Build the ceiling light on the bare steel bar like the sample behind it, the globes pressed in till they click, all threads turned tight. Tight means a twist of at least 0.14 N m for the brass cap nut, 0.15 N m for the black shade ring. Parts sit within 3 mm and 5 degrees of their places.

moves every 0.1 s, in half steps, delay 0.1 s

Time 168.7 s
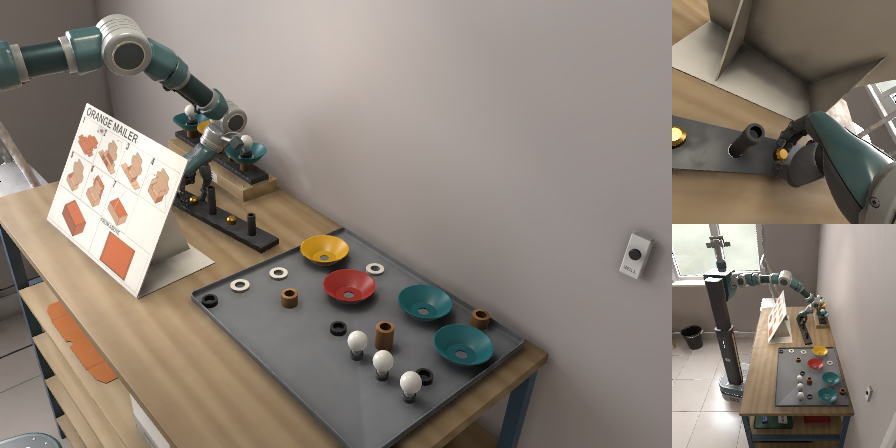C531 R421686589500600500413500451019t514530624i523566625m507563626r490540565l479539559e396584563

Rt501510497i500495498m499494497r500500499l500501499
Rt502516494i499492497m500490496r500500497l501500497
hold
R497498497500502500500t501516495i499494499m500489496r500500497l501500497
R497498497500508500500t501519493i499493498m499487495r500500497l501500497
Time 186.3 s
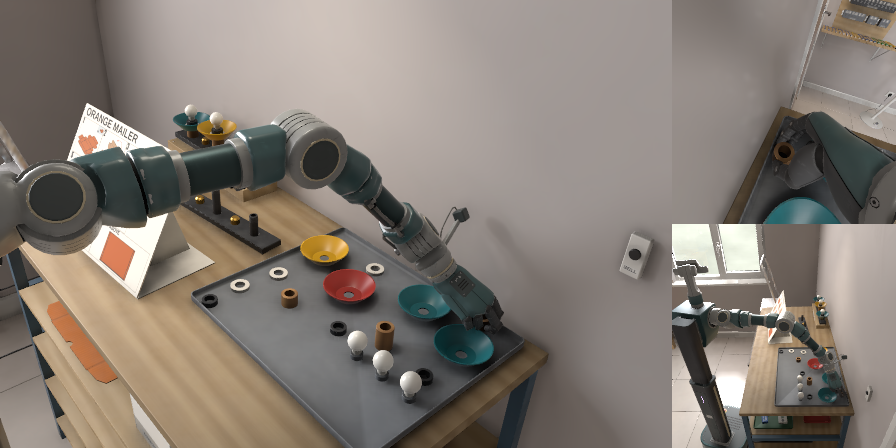C531 R580688484533590529566500425023t516531623i523567624m505570624r490540562l479539556e493590456

R494498497r500500497l500500498
Rr500500497l500500498
Rt502529488i499485496m500484494l500501498
Rt502528489i499486496r500501498l500501498
R497490497t502527490m500485495
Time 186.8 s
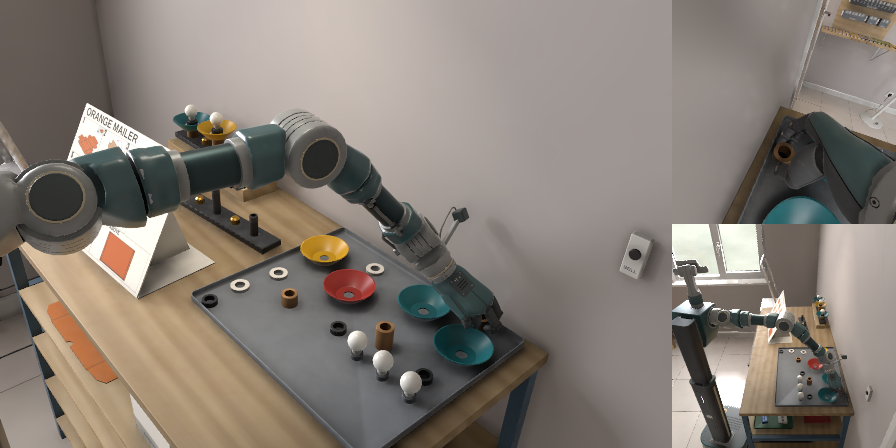C531 R579688484533590529566500425023t516530623i523567625m505570625r491540558l479540553e493590456

R497478497t501525490i498488496m500486495l500501499
R493462496t501523492i498489497m500487496r499501499l500501499
R486448489t501521493i498490498m500488496
R473446482t501520493i499491498r499501499
R454454475t501519494r500502499
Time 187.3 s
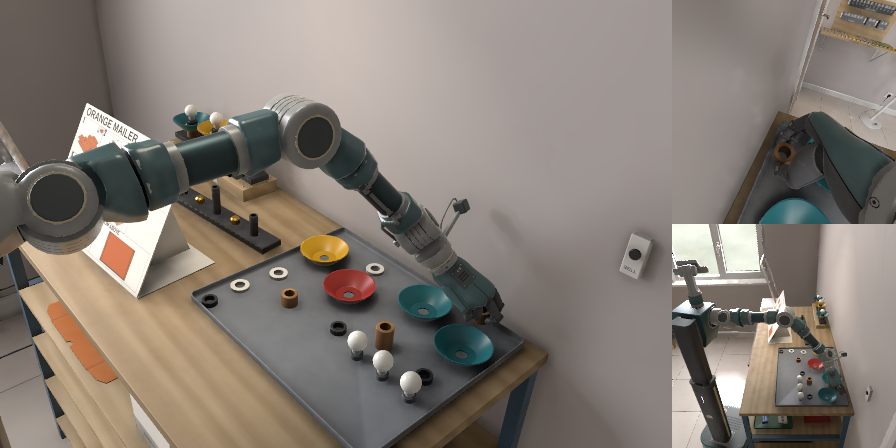C531 R578682483533590529566500425023t515530623i524567625m506570625r490541557l478542551e489583460

R439464486t501518494i499492497m500489496
R427470515
R419472544i498492498
R410472558t502523491i498490497m500487495
R406470560t503529488i498487496m500484494
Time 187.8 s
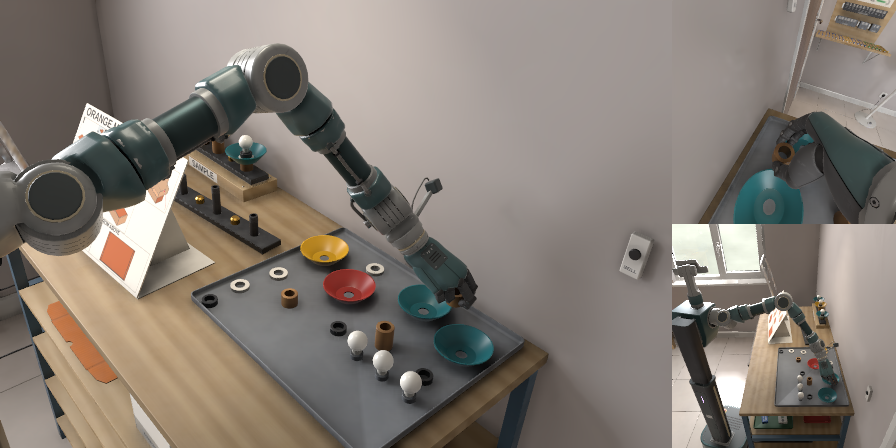C531 R563672485533590530567500425024t515530623i524567625m506570625r490543556l478542551e476568471

R406470560i498486496
R406474560t503531487i498484495m500481493
R406480560499498501500
R406486560499490501500t503529489i498486496m499483494e470476505
R408488558500474500500t502526490i498488497m499485495e486470492
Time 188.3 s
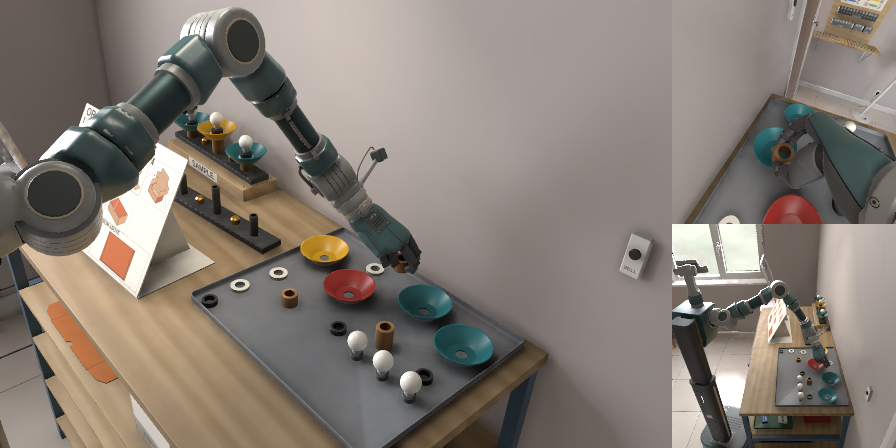C531 R538665501533590529567500426023t515530623i524566625m507570625r490543556l478542551e460559479

R412488557500458500500t502522492i499490497m499487495e494468486
R415488554501448501500t502518494i499492498m500488496e502470480
R415490554501444501500t501515495i499493498m500490496e518474473
R415492554501444501500t501513496i499494499m500491497e536482465
R416492555500444500500e538492470
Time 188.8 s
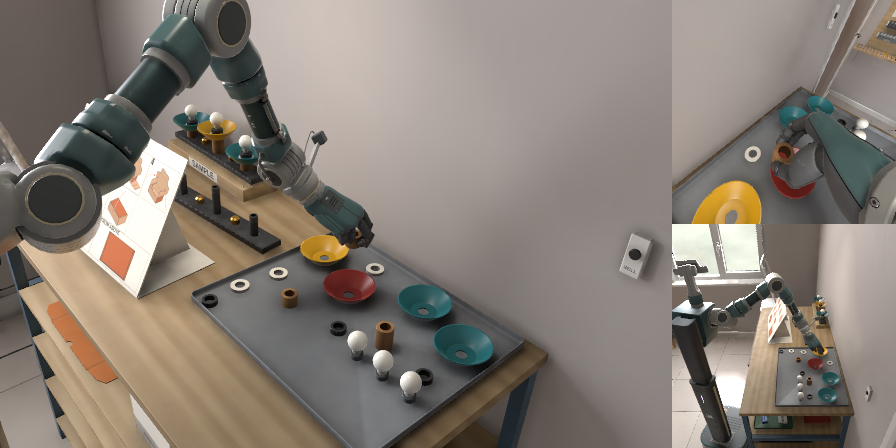C531 R514663517520590539589500455024t516530623i524567625m506570625r490543556l478542551e458550475

R419496555500442500500t501518494i499492498m500489496e518496484
R418498557500442500500t501522493i498490497m500487496
R416498555501442501500t502524492i498489497m500486495
R416500555501442501500t502525491i498488497m500485495
R417504554501444501500e514516503
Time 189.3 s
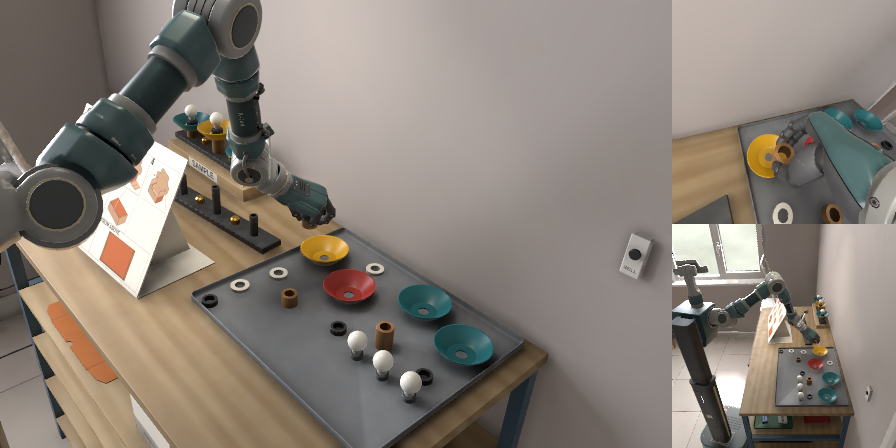C531 R491662533498590543600500505023t515530623i524566625m506569625r490543556l478542551e462548470

R422506552501446501500t502523492i499489497m500486495e511520505
R426504551500450500500t501521493i499491497m500487495
R441504541500460500500t501518494i499492498m500489496
R459502525501472501500t501516495i499494498m500490496
R479500510501484501500t501514496i499495499m500491497e523518497
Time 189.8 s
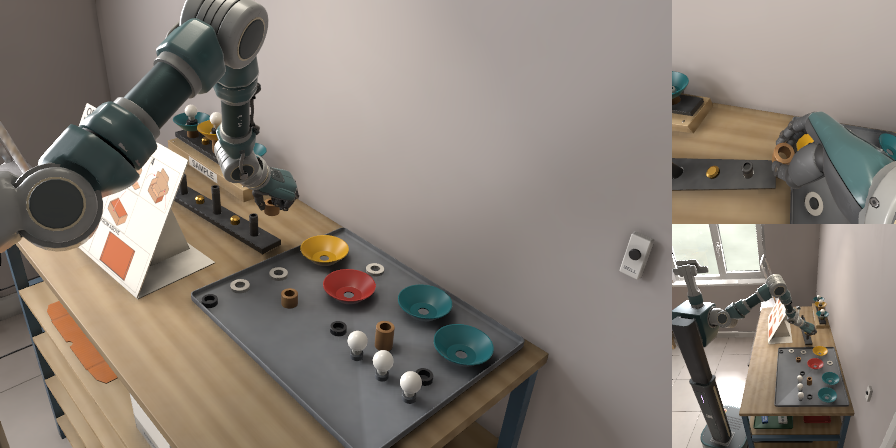C531 R471663547479590538587500549023t515529624i524566625m506569625r490543556l478542551e464551471

Rt501513496e517514497
Rt501514496
R500498497t501515496
Rt501517495i498493498m500489496
Rt501518495
hold
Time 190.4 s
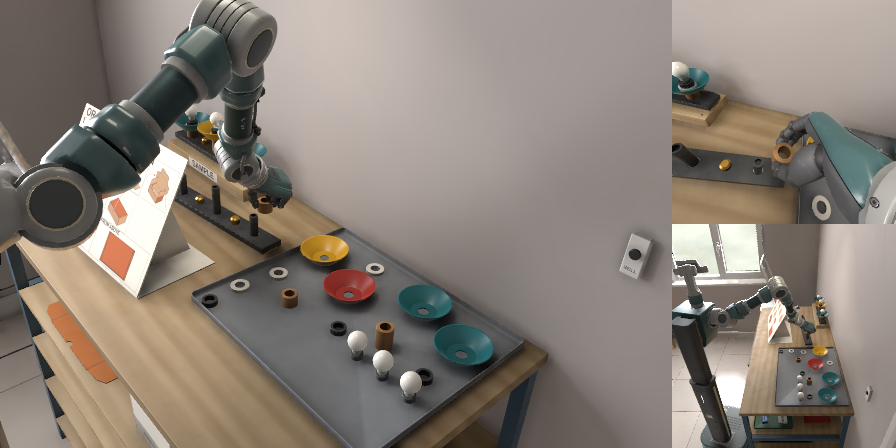C531 R468663548476590537584500555024t516529624i524567625m506569625r490543556l478542551e467553471

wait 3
R500500497t501516495
hold
hold
R500498497
hold
R497498497
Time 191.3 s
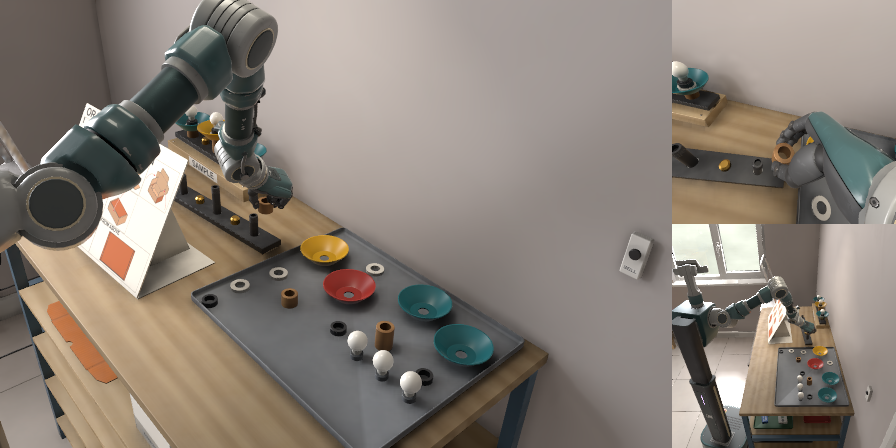C531 R469664548476590537584500555024t516529624i523566625m506569625r490543556l478542551e467553471

R489504503504500496500
R479510507508500491500
R463520515513500487500
R455526521515500484500e482546538
R463528515513500487500e478542537
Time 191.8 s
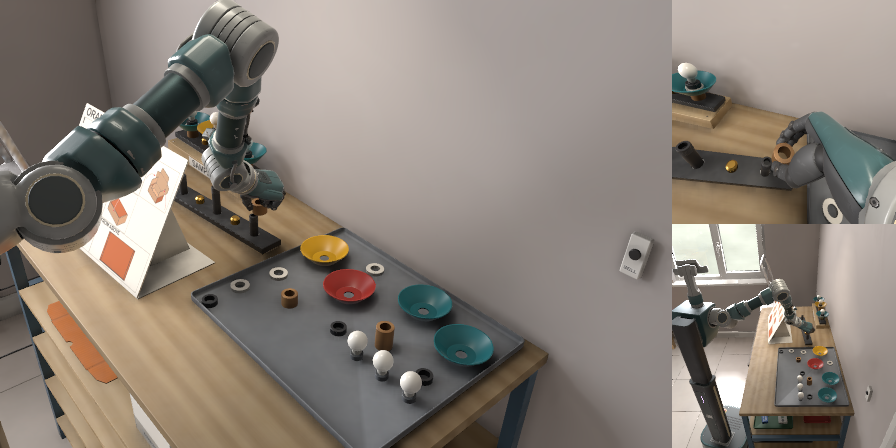C531 R463667551482589543583490554024t516529624i523566625m506569625r490543556l478542551e467558473

R479524507507500493500e488534524
R494514503e499526513
R503506503
R504504504499500501500
R504504504496500501500
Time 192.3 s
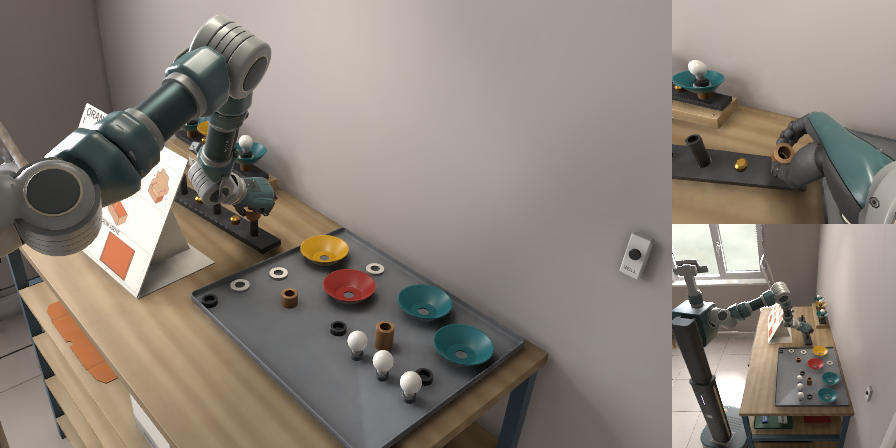C531 R460672554487588546583484554024t516529624i523566625m506569625r490543556l478542551e464565479

R504502504485500507500t500517495m500490497
R504500504476500513500
R501500504480500512500
R500502500490500507500
hold
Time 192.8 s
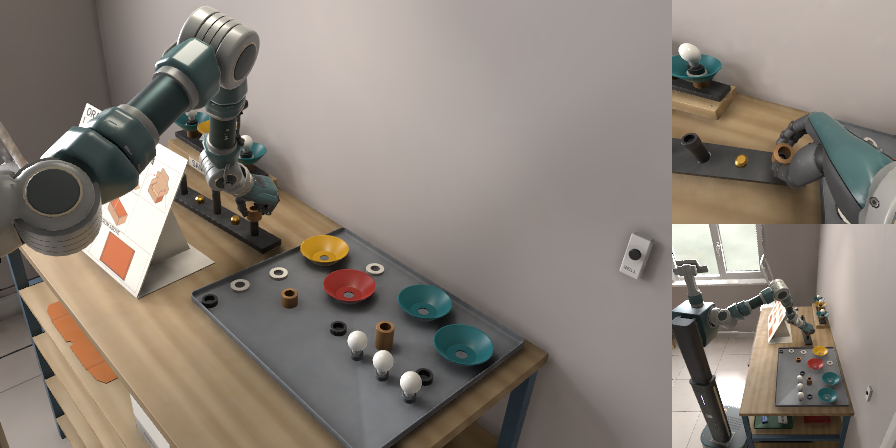C531 R461673556480592534584498555024t515529624i523566625m506569625r490543556l478542551e460562480

R499498496499500501500i500494499
hold
hold
R500508497499494499500t500514496i499495499m500491497
R500522497499488499500t500513497i499496499
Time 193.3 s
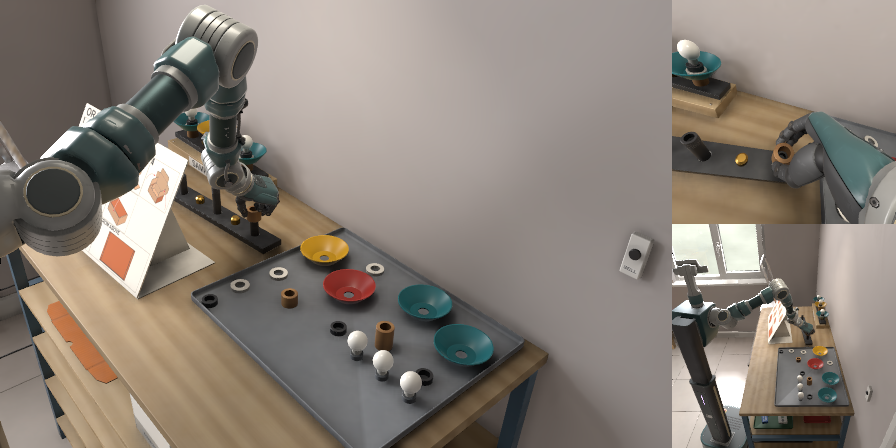C531 R461674555478592532583500556024t515529624i524566626m506570625r490543556l478542551e459562481

R500538497500480500500t500511497i499497499m500492497
R501546496501476501500
R501538496503482500500t500510497m500493497e545552488
R501522496501490499500t500508498i499498499m500495498e532538490
R499508496t500503500i500499500m500498500e520526494
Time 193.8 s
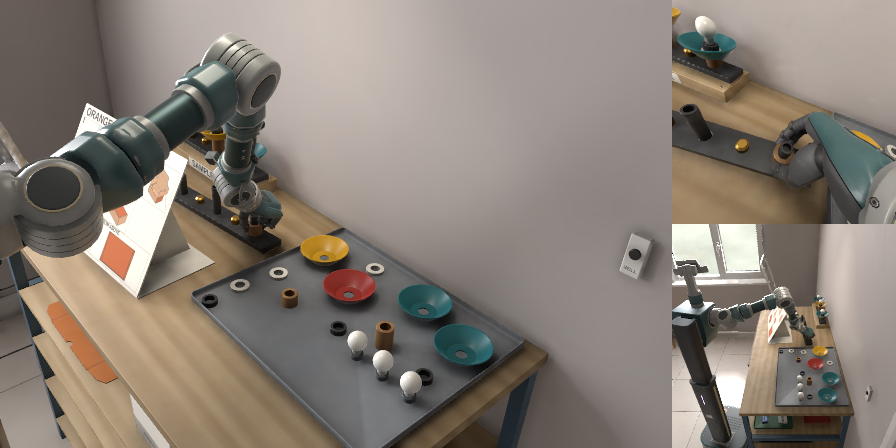C531 R461683555474592529573499568025t515528624i524566625m506569625r490543556l478542551e467571479

Rt500499500i500501500m500501500e513514496
R499500496i500501500m500501500
Rt500498500i500502500m500502500
Rt500498500i500503500m500503500
Rt500493500i500506500m500506500r500499501l500499501
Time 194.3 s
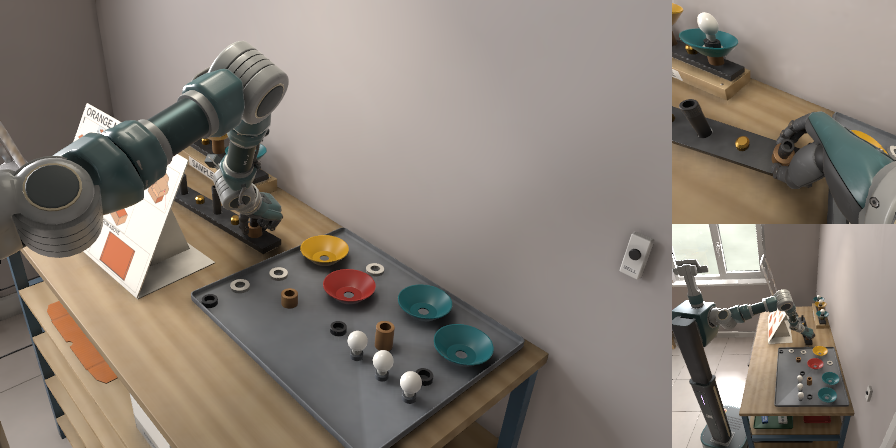C531 R461684555474592528573499569029t515526624i524568625m506572625r490543556l478542551e470574478

Rt500493500i500507500r500499502l500500503
Rt500494500i500505500m500502500r500498506l500499503
R500490497m500499500r500499504l501497504
R499476499r500497504l501498505e515498487
R497454497r500498503l500500503e514476480
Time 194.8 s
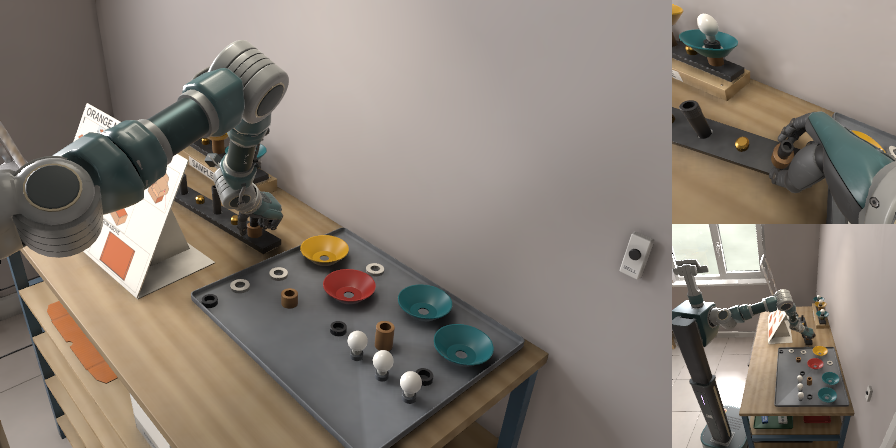C531 R461683555474592528573499569042t515519624i524576626m506576625r490541561l478539555e470573478

R501430493500502503500t500501500i500499500r500500505l500500503e500448480
R510424481497510503500t500507500i500493500m500494500l500500502e486430483
R525436466493524502500t500512500i500488500m500489500
R544458445489538503500t500508500i500491500m500491500
R561478428487550504500t501509498i499495499m500496499r500500499l501500500
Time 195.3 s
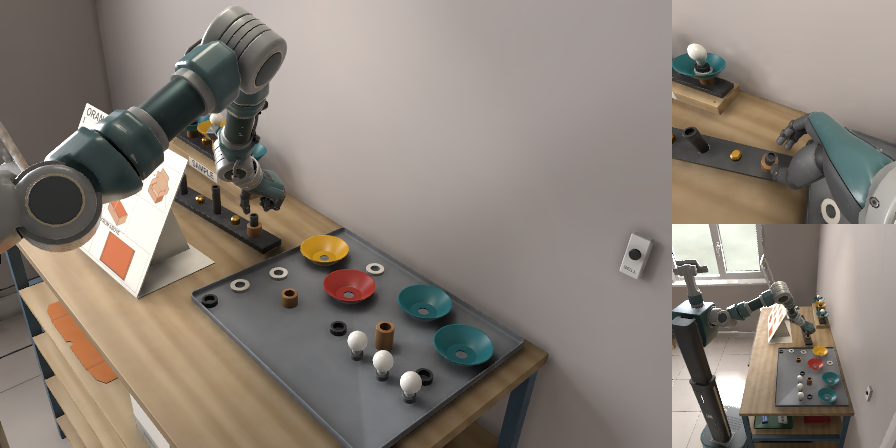C531 R465667551476593529580503559026t515527624i524567626m506568625r490540566l478539559e470560472

R572488417486558509500t500501500i500497500m500498500r499500500e480460489
R573492412486560509500t500503499i500497499m500498499e480462489
R572492414487560510500t501514496i499491498m500492498r500500498l500500498e487470487
R571494412487560513500t500500501i500499500m500498500r501500500l500500501
R573496412489560514500t500506499i499497500m500497500r500500499l500500499
